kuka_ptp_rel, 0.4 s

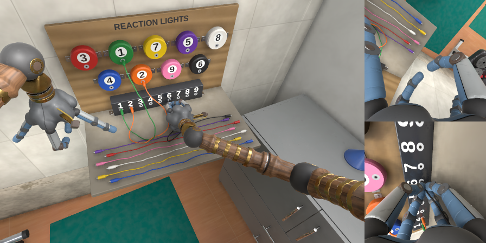R joints 31 37 -81 88 -28 -55 -65, 886 -52 39, 95 0 -32, -23 71 -67, 1, tips 0 -10 179, 11 1 180, 0 11 180, -10 1 180. L joints 61 84 -82 101 86 -98 30, 677 366 234, 0 0 -100, -98 18 0, 19, tips 0 19 162, 142 0 161, 0 -20 163, -144 0 160. Torso joints 394. Base. Camera 169 184 821, 60 -24 -77, -33 -94 4

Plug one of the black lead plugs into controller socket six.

R: PTP_REL {A1 -0.91, A2 0.74, A3 0.68, A4 -1.52, A5 0.39, A6 0.74, A7 0.46}
R: GRIP(0.0)
L: PTP_REL {A1 -0.07, A2 -0.01, A3 -0.03, A4 -0.14, A5 -0.02, A6 0.01, A7 -0.06}
L: GRIP(19.0)
